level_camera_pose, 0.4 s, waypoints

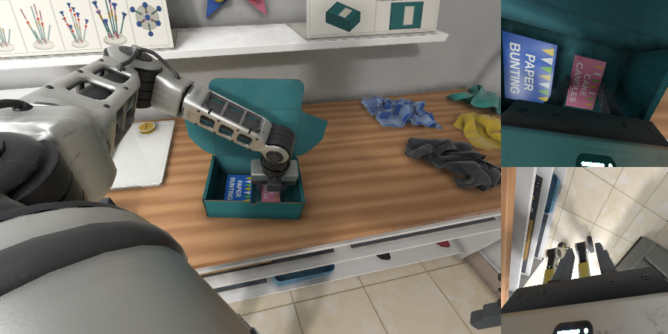R 343 361 34, 0 100 0, 76 0 -65, 40. L 58 478 371, 1 98 21, 100 0 -4, 51. Base. Head 40 46. Camera 501, 0 72 69, 100 0 0
R586590258500600500576500435040 L515619343501598521600500496051 B500500500 E500500

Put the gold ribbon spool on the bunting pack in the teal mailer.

L515621343501598521600500496065
